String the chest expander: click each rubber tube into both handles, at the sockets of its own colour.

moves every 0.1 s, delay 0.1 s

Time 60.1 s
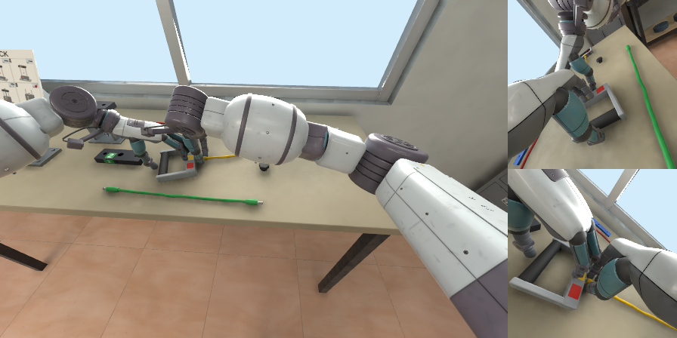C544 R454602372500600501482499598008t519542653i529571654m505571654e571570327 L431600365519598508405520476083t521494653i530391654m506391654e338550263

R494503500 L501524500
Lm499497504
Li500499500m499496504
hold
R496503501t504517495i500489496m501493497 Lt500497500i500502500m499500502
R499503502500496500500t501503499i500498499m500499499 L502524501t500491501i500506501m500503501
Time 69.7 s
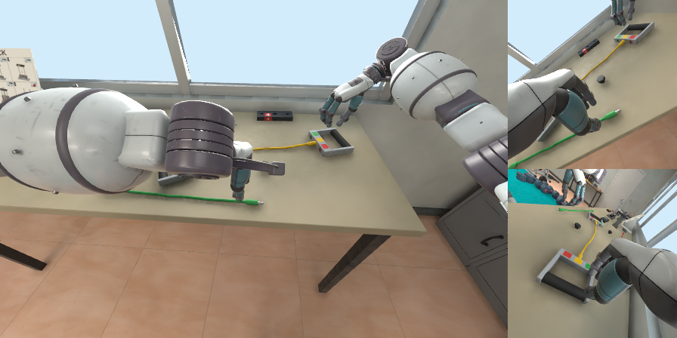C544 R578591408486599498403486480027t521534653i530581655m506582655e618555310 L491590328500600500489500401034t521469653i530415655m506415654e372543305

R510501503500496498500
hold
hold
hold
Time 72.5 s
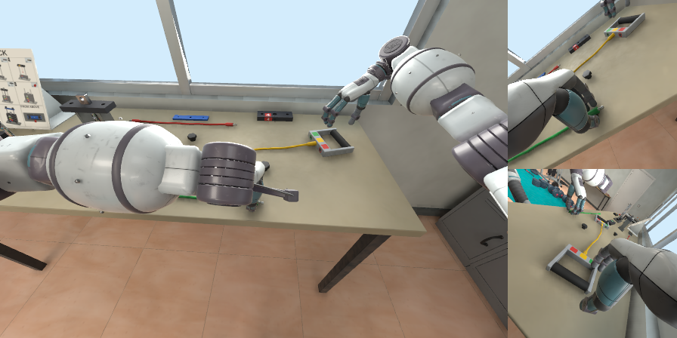C544 R583591409488599497404487474083t521506653i530610655m506610655e614552314 L499603327500600500488500401019t522461653i530420655m506422655e379552309

Lt500496500i500505500m500505500
Li500505500m500505500
Lt500496500i500505500m500505500
Lt499500500i500505500m500500499
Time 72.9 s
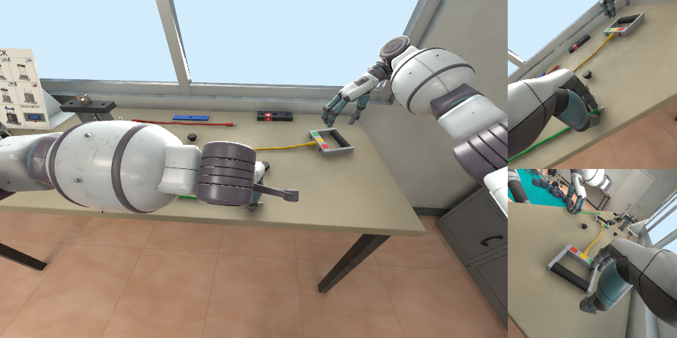C544 R583591409488599497404487474083t521506653i530610655m506610655e614552314 L499603326500600500488500401013t522460653i530426655m506427655e379552309

Lt500492498i500504499m500502499
Lt502481494i500510496m500506497
Lt503470489i499516493m500509496
Lt503470488i499516493m501509496
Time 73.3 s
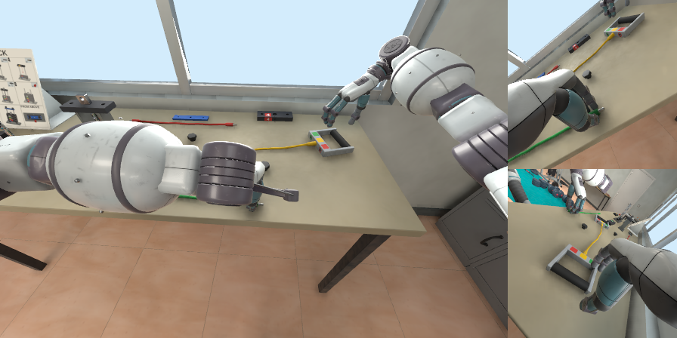C544 R583591409488599497404487474083t521506653i530610655m506610655e614552314 L499603326500600500488500401010t521459653i530429654m506429654e379552309

L500500501t503470489i499517493m501509496
L500493501
L502481502t503472489m500510496
L504470502e507481507
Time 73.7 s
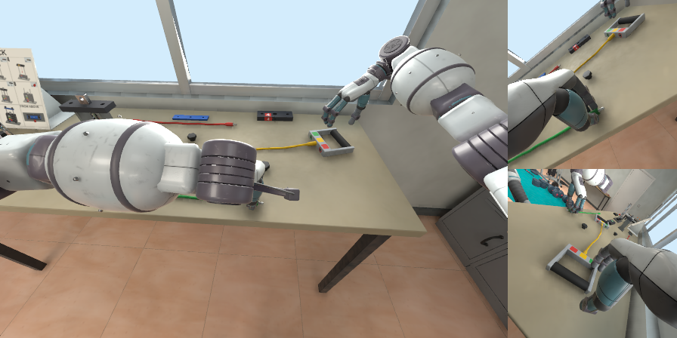C544 R583591409488599497404487474083t521506653i530610655m506610655e614552313 L499601326500600500488500401008t521457653i529429654m506429654e380552308

L510462503500498500500e513476512
L517458506500496500500e523475517
L525456509500495500500e534474522
L531458511500495500500e540468523
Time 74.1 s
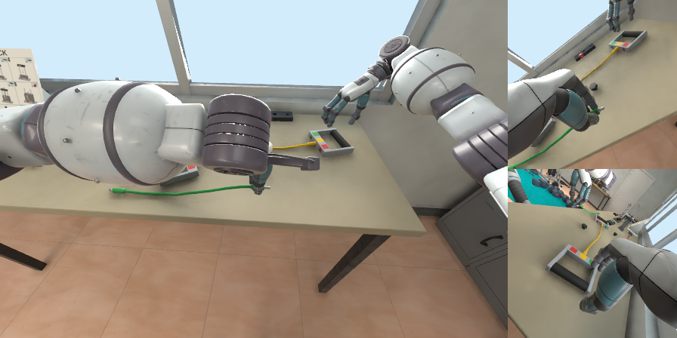C544 R583591409488599497404487474083t521506653i530610655m506610655e614552314 L504586329501600500491500400008t521457653i529429654m505429655e385543313

L536461513500495501500e542455522
L538463515500494501500e543440517
L539466517500494500500e542448513
L539467521500495500500e542465511
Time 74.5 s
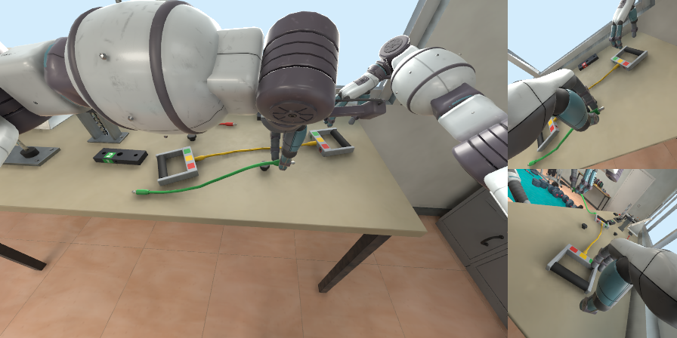C544 R583591409488599497404487474083t521506653i530610655m506610655e614552313 L517571333500600500498500400008t521457653i529429654m505429655e402525321

L536473527500495500500e540478509
Re500498500 L533477535500495499500
L525483542501494499500e528492506
Re502505500 L516493548501494500500e521498504
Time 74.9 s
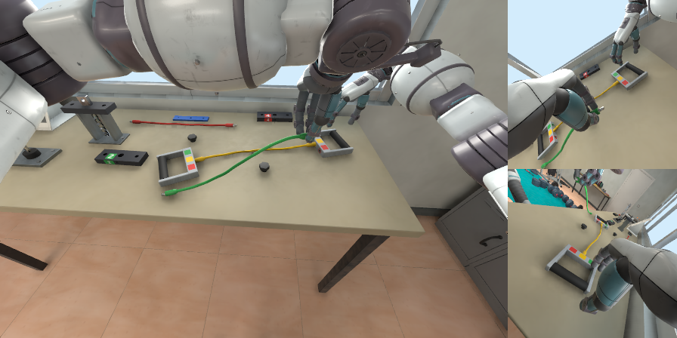C544 R583591409488599497404487474083t521506653i530610655m506610655e614551314 L534559346500600499507499400008t521457653i529429654m505429655e419514326

L509498554501495500500e515500503
L503505554501495499500e509502502
L499517551501495499500
L501521551502495499500
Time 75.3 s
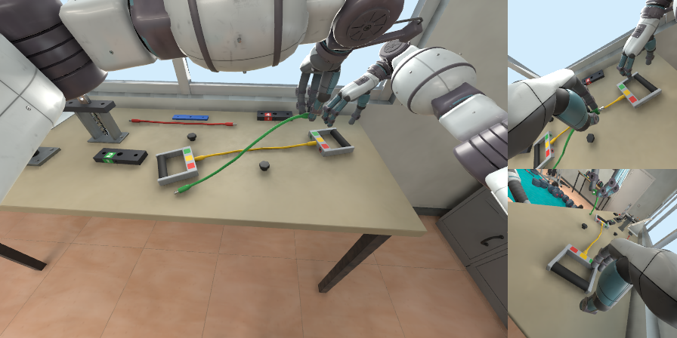C544 R583591409488599497404487474084t521506653i530610655m506610655e615552314 L537558367500600499515499401008t521457653i529429654m505429655e426513327

L503529548501495500500
L505534544501494500500e518519505
L507540537501494500500e518518504
L508543532502495500500e519522504
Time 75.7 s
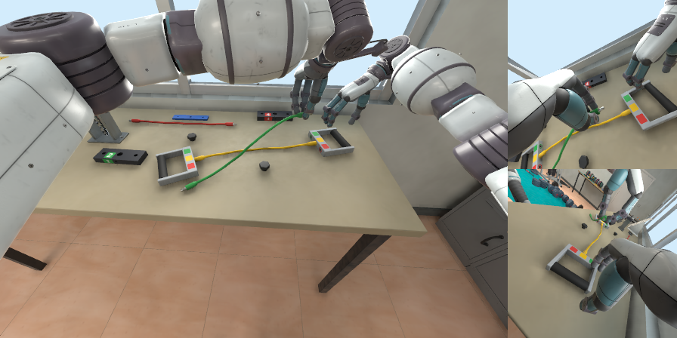C544 R583591409488599497404488474084t521506653i530610655m506610655e615552313 L539568384500600499522499402008t521457653i529429654m505429655e433520329

L509545526502496500500e519531504
L508544522501496500500
L507542517
L506538512
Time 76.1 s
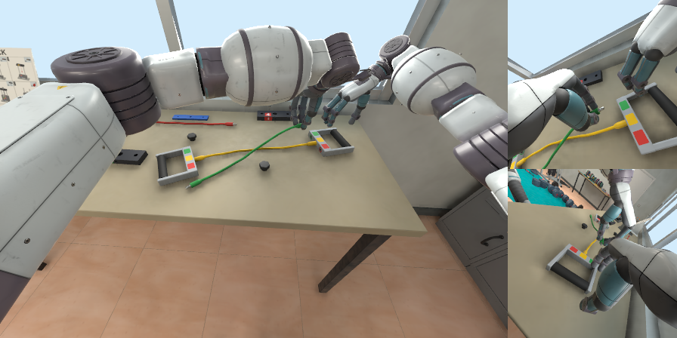C544 R583591409488599497404487474084t521506653i530610655m506610655e615552313 L543587397500600499529499404008t521457653i529429654m505429655e442530330

L504533508
L504528505
L503522503e502510499
L502518502e501507499
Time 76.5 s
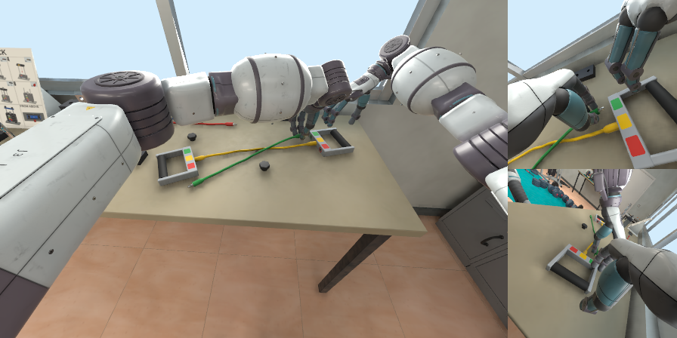C544 R583591409488599497404487474084t521506653i530610655m506610655e615552313 L545599400499600499529499404008t521457653i529429654m505429655e446539330

L501510501
L501505499
hold
hold
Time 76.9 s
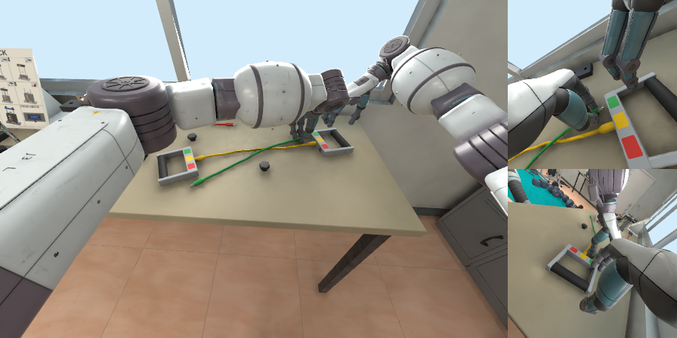C544 R583591409488599497404487474084t521506653i530610655m506610655e615552314 L546603401500600500529500404008t521457653i529428654m505429655e447541330

R493506496500502500500 L501500499
R486512491500504500500 L503497499
R483516488500505500500 L506496498500504500500
R485515489500505501500 L506497498501508500500
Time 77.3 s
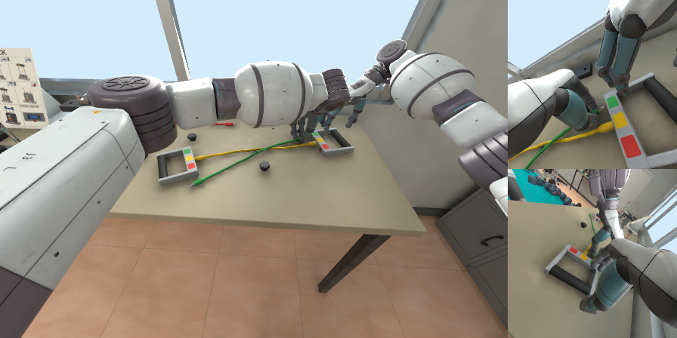C544 R579594407488599497403488477084t521506653i530610655m506610655e617555311 L547603400500600500529500404008t521457653i529428654m505429655e447541330

R490516493 L503499499500507500500
R496518497
R499522500500500500500
R500528500i500501500
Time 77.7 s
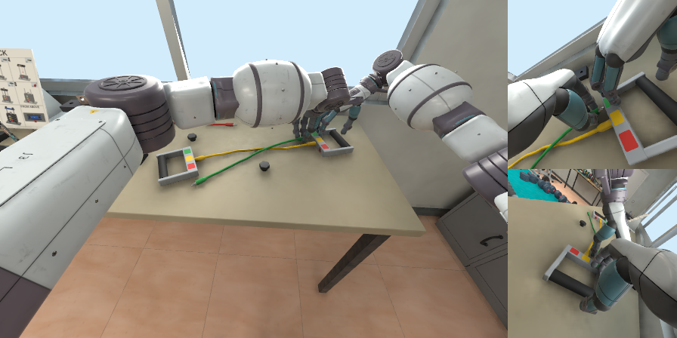C544 R576599405486599498403486481083t521506653i530610654m505609654e621561308 L548602400500600500521500402008t521457653i529428654m505429655e446540331

R500529501 Lt502473490m501511495
R499528501m501501500
hold
Ri501499501m501500501
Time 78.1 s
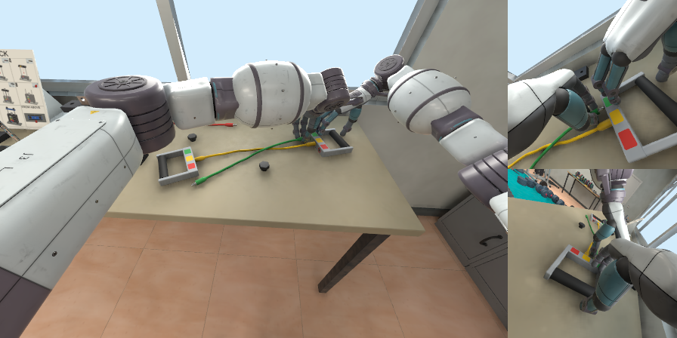C544 R576600405481598498404481481085t521505653i529611654m505611654e620562308 L548602400500600500521500402008t521457653i529429654m505429655e446541331

hold
hold
Rm502500501 L500503504
Ri501499502m502500502 L501505505
L501505505
